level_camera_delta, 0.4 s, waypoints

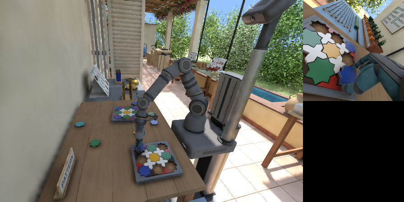R -25 516 533, 0 100 0, -14 0 -99, 28, tips 12 11 104, 13 66 105, 5 37 53. Base. Camera 561, 3 43 90, 100 -7 0

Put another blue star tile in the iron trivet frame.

R500505500500500500485t501508499i501491499m500500500
